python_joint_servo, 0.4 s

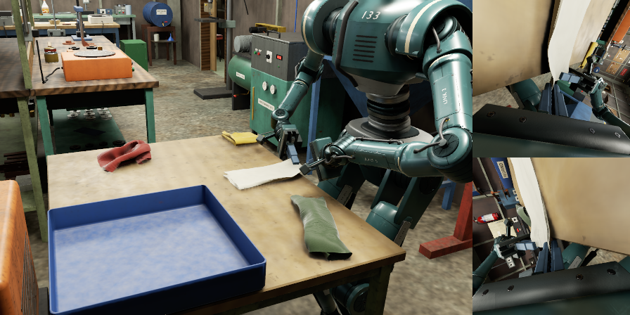R joints -34 48 -22 119 105 -35 -7, 206 -107 9, 21 90 -39, -9 -38 -92, 3. L joints 40 46 -97 123 59 -22 67, 207 -20 31, -9 -83 -55, 3 -56 83, 3. Torso joints 434. Base. Camera 873 958 518, -37 -85 -37, -92 40 2
right.servo_j([-0.591, 0.845, -0.380, 2.079, 1.838, -0.612, -0.119])
right.gripper.move(0.003)
left.servo_j([0.693, 0.808, -1.687, 2.150, 1.035, -0.386, 1.177])
left.gripper.move(0.003)
torso.move(0.434)
base.move(0.000, 0.000, 0.000)

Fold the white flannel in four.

right.servo_j([-0.642, 0.730, -0.256, 2.107, 1.655, -0.750, 0.011])
right.gripper.move(0.004)
left.servo_j([0.691, 0.805, -1.674, 2.156, 1.022, -0.410, 1.203])
